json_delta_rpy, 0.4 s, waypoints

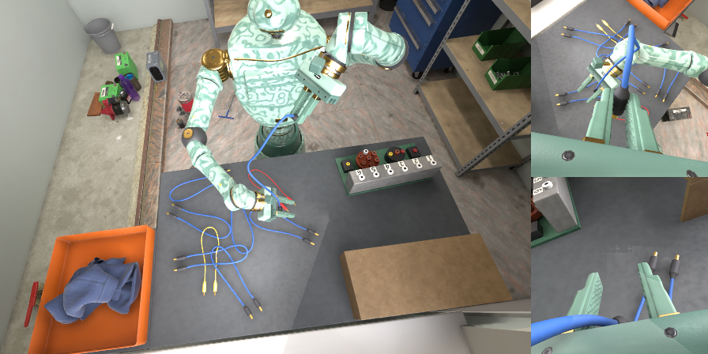R 635 -34 125, 11 84 -54, 99 -13 0, 40. L 527 -3 499, 33 -57 -75, -86 -51 0, 14. Base. Camera 956 -96 1028, -46 -1 -89, 11 99 -7

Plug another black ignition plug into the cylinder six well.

{"right": {"position": {"x": -7.6, "y": -57.8, "z": 0.1}, "rotation": {"roll": 0.0, "pitch": 0.0, "yaw": 0.1}}, "left": {"position": {"x": -0.1, "y": 0.0, "z": 0.2}, "rotation": {"roll": 0.0, "pitch": -0.1, "yaw": 0.0}, "grip": 0.00}}
